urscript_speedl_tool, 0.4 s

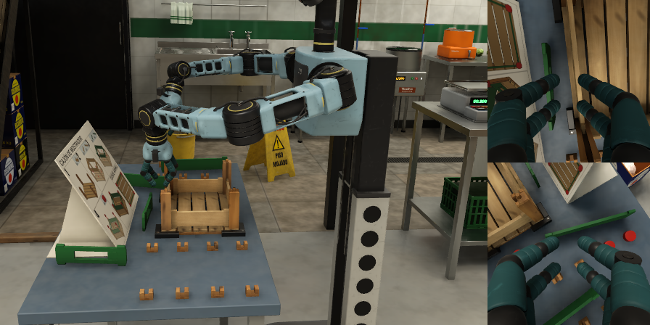R -271 465 1822, -21 87 -45, -90 0 43, 20, tips 19 -18 131, 19 18 131, -19 18 131, -19 -18 131. L -235 536 1510, 2 96 28, 100 -1 -2, 20, tips 19 18 131, 19 -18 131, -19 -18 131, -19 18 131. Base. Camera 665, 1 30 95, 100 -2 0

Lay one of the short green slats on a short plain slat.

speedl(in_tool([0.000, 0.000, 0.000, 0.00, 0.00, 0.00]), a=5) # right
rq_move(209) # right
set_thumb([0.000, 0.000, 0.000]) # right
set_index([0.000, 0.000, 0.000]) # right
set_middle([0.000, 0.000, 0.000]) # right
set_ring([0.000, 0.000, 0.000]) # right
speedl(in_tool([-0.077, -0.061, 0.017, 0.02, -0.11, -0.07]), a=5) # left
rq_move(209) # left
set_thumb([0.000, 0.000, 0.000]) # left
set_index([0.000, 0.000, 0.000]) # left
set_middle([0.000, 0.000, 0.000]) # left
set_ring([0.000, 0.000, 0.000]) # left
set_base([0.000, 0.000, 0.000])
